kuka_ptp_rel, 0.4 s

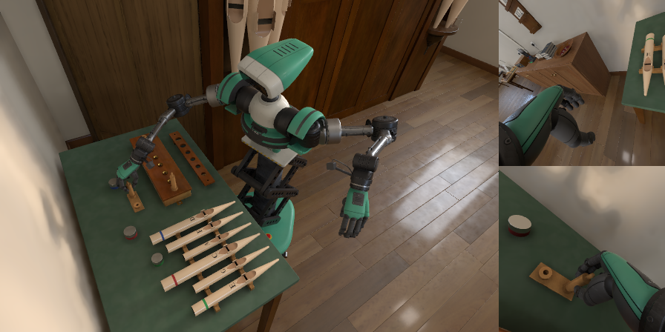R joints 66 51 -59 89 39 -67 53, 640 -291 70, 4 -1 -100, 97 -25 4, 14, tips 14 33 124, 24 62 125, 5 62 124, -9 40 61, -21 40 54. L joints 85 133 -60 125 93 -67 28, 303 537 282, 0 -1 -100, -87 -49 0, 62, tips 15 -9 125, 21 -85 126, 4 -86 125, -12 -86 122, -26 -84 111. Torso joints 215. Base. Camera 964 640 1093, -56 -44 -70, -67 74 6

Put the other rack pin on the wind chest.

R: PTP_REL {A1 3.57, A2 0.98, A3 -0.03, A4 1.50, A5 2.83, A6 -3.21, A7 -1.01}
R: GRIP(0.0)
R: SET_thumb({thumb_x 1.3, thumb_y 9.3, thumb_z -4.3})
R: SET_index({index_x -0.9, index_y -4.7, index_z -1.9})
R: SET_middle({middle_x 0.0, middle_y -3.2, middle_z -1.1})
R: SET_ring({ring_x 0.2, ring_y 0.9, ring_z -2.2})
R: SET_little({little_x -0.5, little_y -0.1, little_z -1.6})
L: PTP_REL {A1 -0.07, A2 -0.03, A3 -0.21, A4 0.04, A5 -0.15, A6 0.16, A7 0.06}
SET_torso({t1 1.0})
